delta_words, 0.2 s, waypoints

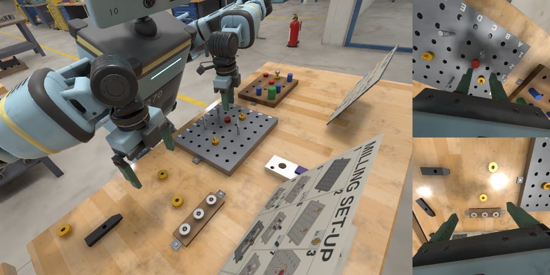R -172 337 318, 0 100 0, 50 0 87, 110. L 21 411 645, 0 100 1, 44 0 90, 38. Base. Camera 508, -10 65 75, 99 15 0

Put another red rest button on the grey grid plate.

R right 0 L right 24 up 22 away 37 tipaway 0 open 2 B500500500
